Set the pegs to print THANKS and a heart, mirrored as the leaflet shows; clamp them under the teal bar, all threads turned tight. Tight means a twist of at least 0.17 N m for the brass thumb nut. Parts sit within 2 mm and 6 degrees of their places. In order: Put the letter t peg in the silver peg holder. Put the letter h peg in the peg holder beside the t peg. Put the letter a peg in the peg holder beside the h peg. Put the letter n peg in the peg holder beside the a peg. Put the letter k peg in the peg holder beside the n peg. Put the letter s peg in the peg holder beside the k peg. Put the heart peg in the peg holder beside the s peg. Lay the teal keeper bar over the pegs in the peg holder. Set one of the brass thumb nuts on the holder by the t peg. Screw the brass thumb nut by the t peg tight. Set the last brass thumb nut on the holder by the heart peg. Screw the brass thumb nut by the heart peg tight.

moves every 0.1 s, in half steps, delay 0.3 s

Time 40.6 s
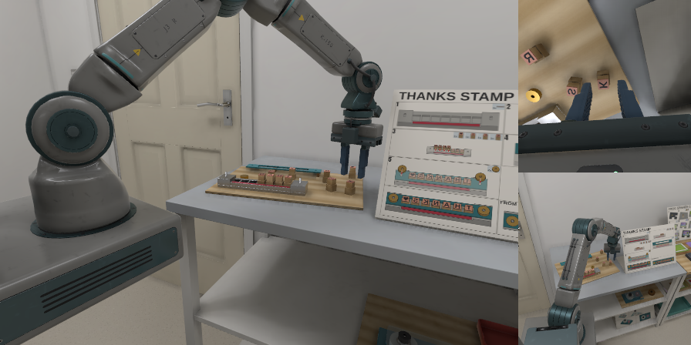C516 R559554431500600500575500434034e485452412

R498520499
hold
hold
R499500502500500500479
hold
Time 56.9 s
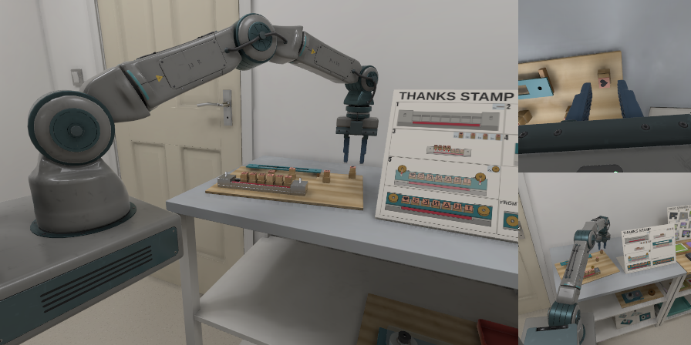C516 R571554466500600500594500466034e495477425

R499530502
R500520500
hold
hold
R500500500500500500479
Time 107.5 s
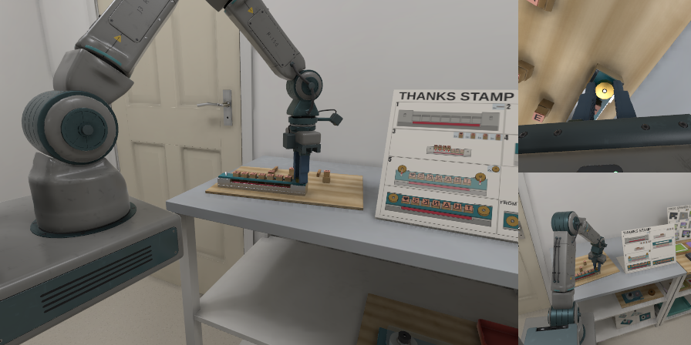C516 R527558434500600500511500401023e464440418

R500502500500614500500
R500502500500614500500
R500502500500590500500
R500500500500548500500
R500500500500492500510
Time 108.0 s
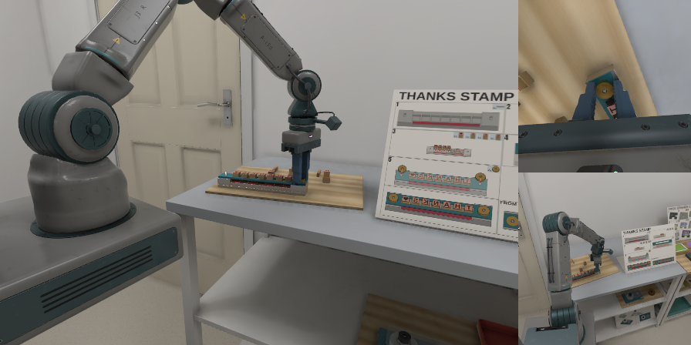C516 R527558434500600500423500436023e459443427

R500502500500436500506
R500500500500400500500
R500500500500388500500
R500500500500386500500
R500500500500386500500
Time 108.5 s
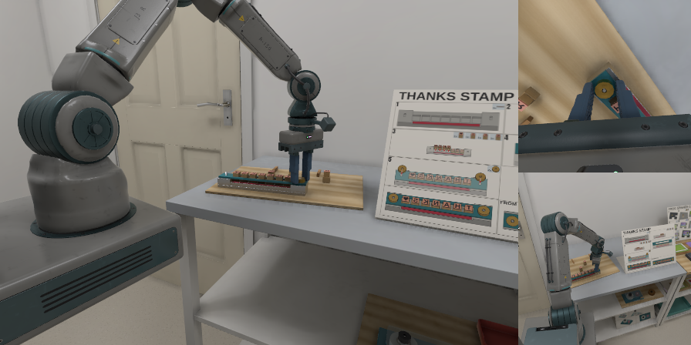C516 R527558434500600500434500425029e460442426

R501500498500386500500
R500500500500386500500e515492472
R500500500501410498500
R500500500500452500500
hold
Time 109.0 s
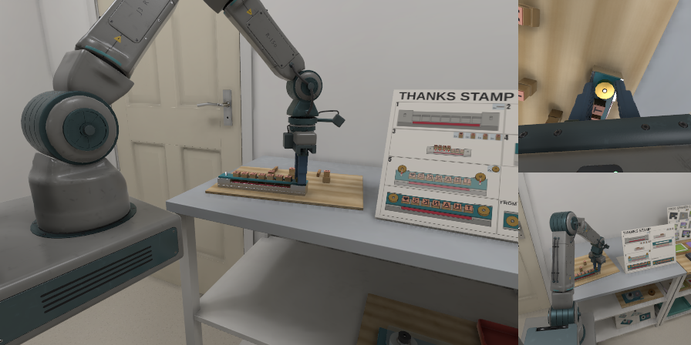C516 R527558434500600500526500404029e464439417

R500500500
hold
R500500500502508501490
R500500500502544501500
R500500500500584500500
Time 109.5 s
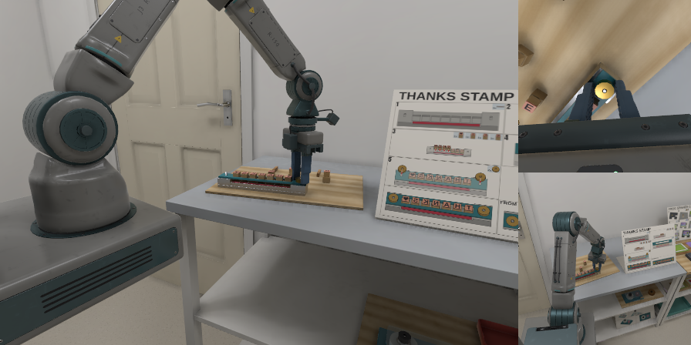C516 R527558434500600500546500411029e465439416

R500500500500608500500
R500500500500614500500
R500500500499614502495
R500500500499614502500
R500500500499614502500e479518544
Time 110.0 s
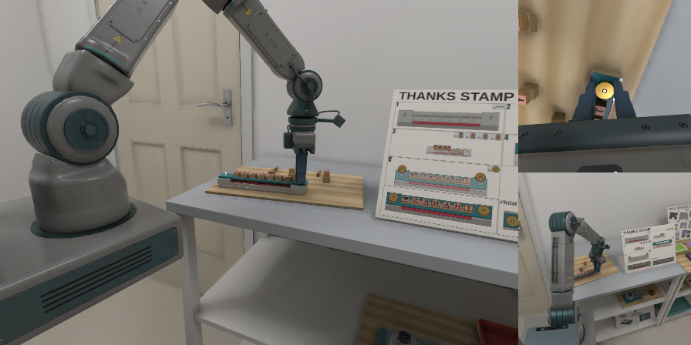C516 R527558434500600500481500402023e462440421

R500500500500606500500
R500500500500570500500
R500500500500522500510
R500500500500462500506
R500500500500416500500
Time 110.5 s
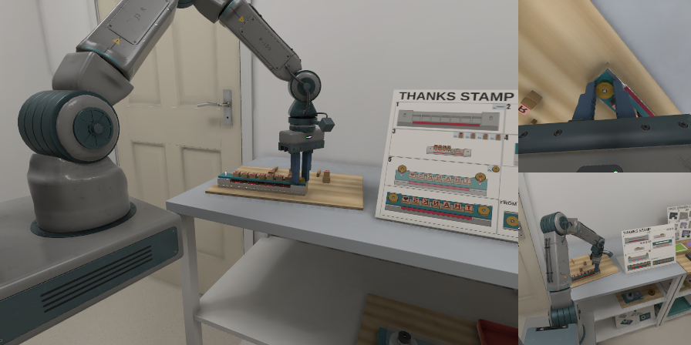C516 R527558434500600500412500452023e458444429

R502500501500392500500
R501498498501394498500
R500498500501430498500
R500498500500470500490
hold
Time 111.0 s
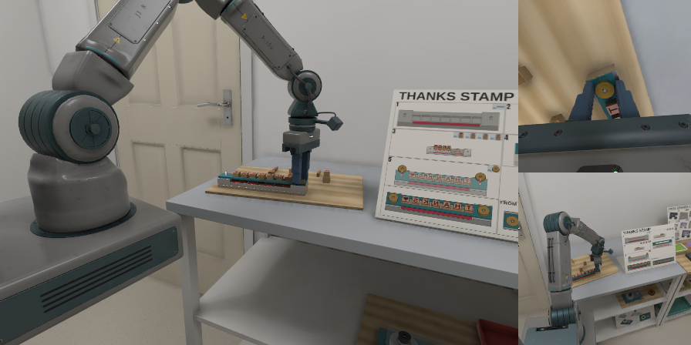C516 R527558434500600500458500409029e461441423

hold
R500500500
R500500500500502500495
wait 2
R500502500500520500500
R500502500500536500500
R500502500500546500500
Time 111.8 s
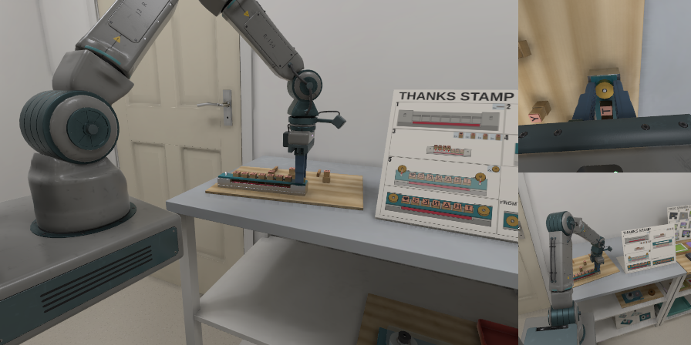C516 R527557434500600500470500404023e462441422

R500504500500546500500
R500504500500532500500
hold
hold
R500502500500500500510
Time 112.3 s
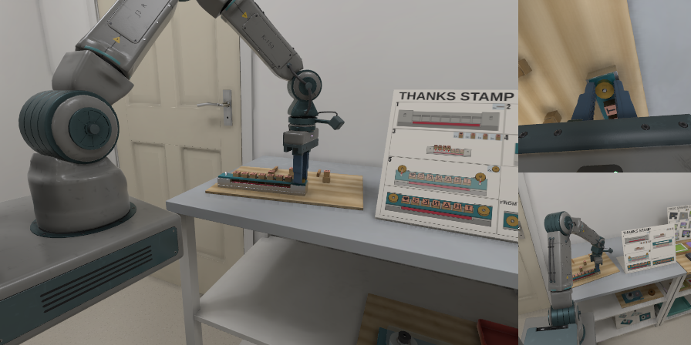C516 R527558434500600500444500417024e460442425

R500502500500500500505
hold
hold
hold
hold
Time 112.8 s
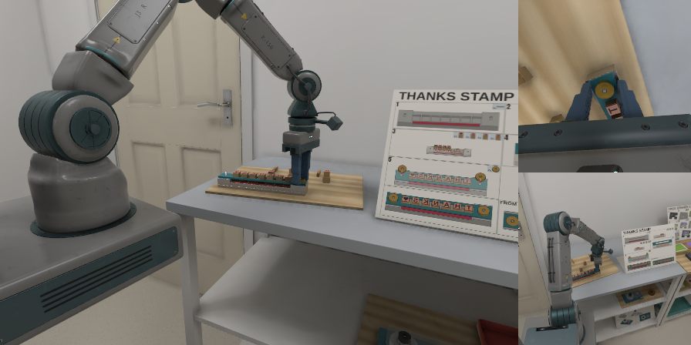C516 R527558434500600500442500419029e460442425

R498482503
R493464507500494500513
R472462522500480500500
R451478538500466500500
R427492561500450500500
R412498572500438500500
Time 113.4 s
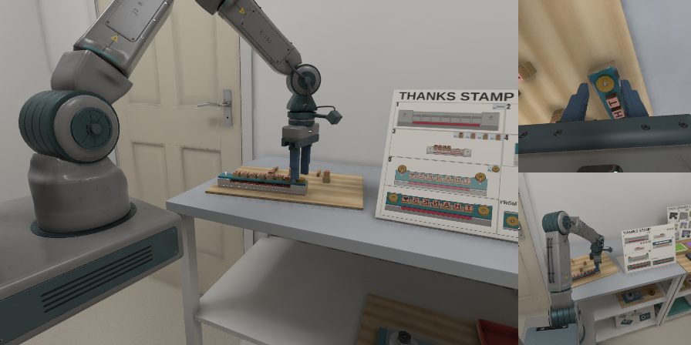C516 R525553436500600500446500416042e457439423

R401500577500430500500
R403502578500430500500e453488504
R407508576500432500500
R413518571500438500500
R436520552500454500500
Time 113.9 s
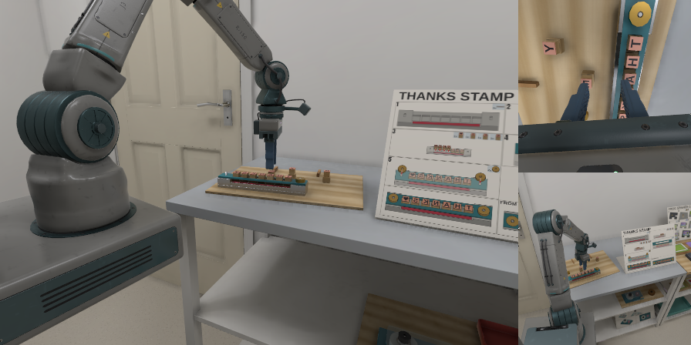C516 R504552453500600500495500400042e446434422

R458518531499472502500
R481510516502486501500
hold
hold
hold
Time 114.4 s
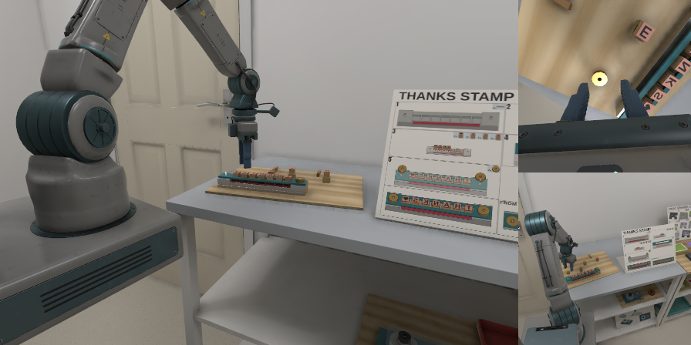C516 R490556466500600500531500405042e441435426

hold
R499508504
R500518507
R500534507
R500542503
R500540500
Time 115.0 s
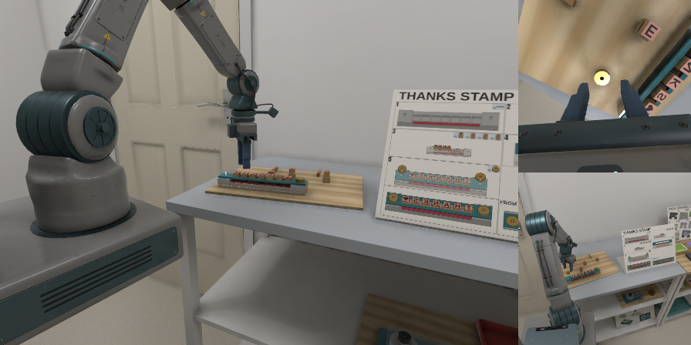C516 R490557466500600501531500405042e442436426

R500528500
R500514500
hold
hold
R500500500500500500478
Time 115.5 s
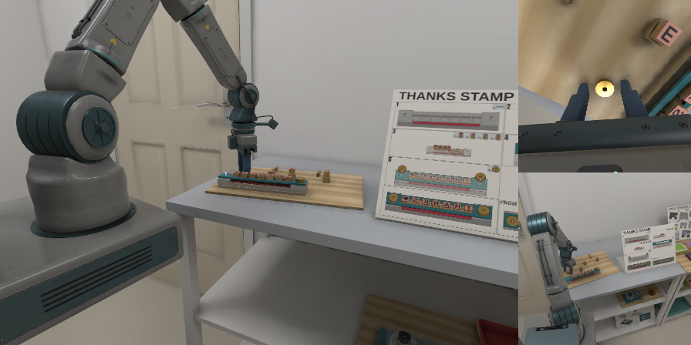C516 R490565467500600500531500405042e445440431

hold
hold
hold
hold
R500498500500500500496
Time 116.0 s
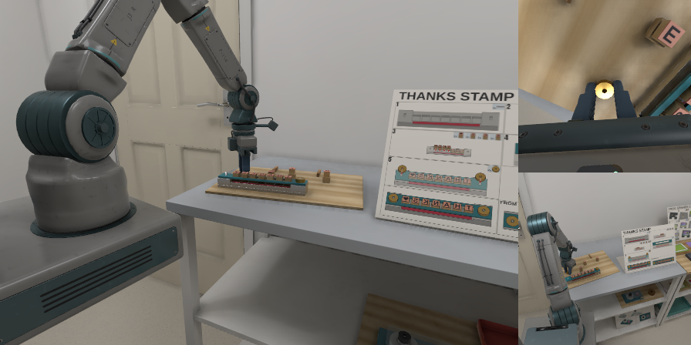C516 R490565467500600500531500405023e445440431

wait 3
R501474498
R500448497500498500500
R494430488
R484436474500494500500
R471462448500490500500
R460490425497486500500
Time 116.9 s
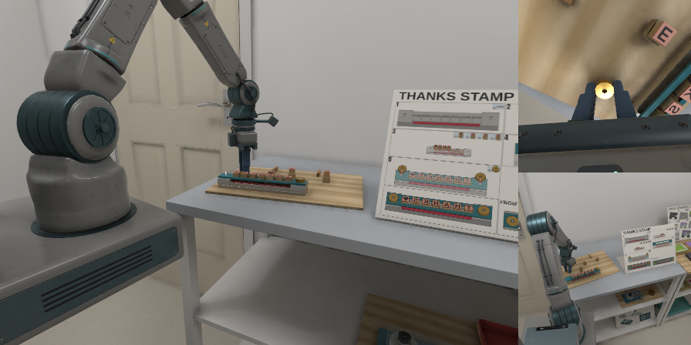C516 R490559466500600501532501405023e442436426

R463508427497486500500
R474508450500490500500
R489506475
R495502489
hold
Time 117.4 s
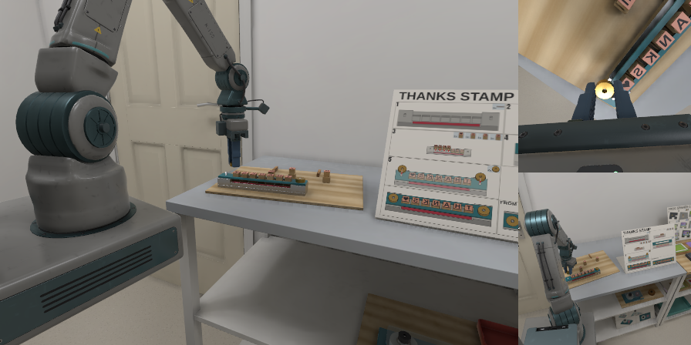C516 R482553453500600500540500408023e438428414

hold
R494502501
R488502499
R487504498
R490502497
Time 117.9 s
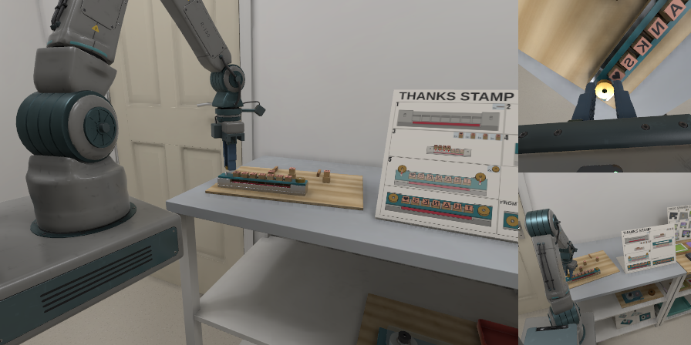C516 R481553451500600500541500409023e437428413

R493504500
R494504501
R498508499
R500510500
R500512500
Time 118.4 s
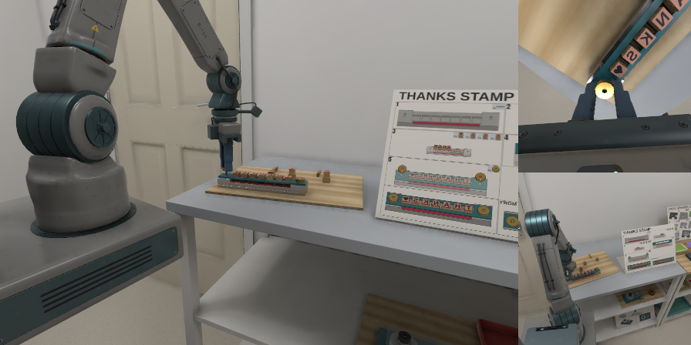C516 R478554451500600500541500409023e437428413

R500512500
hold
R500504500
hold
hold
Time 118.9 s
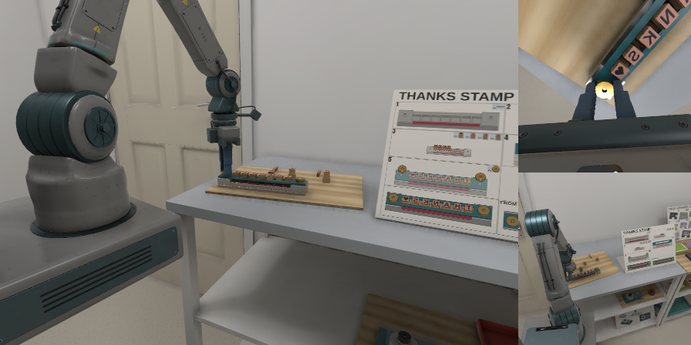C516 R478557450500600500541500409023e438428414

R500504500499542502505
R500504500499584502500
R502504501499608502500
R502504501500610500500e470510525
R502504501500612500500
R502504501498612499500
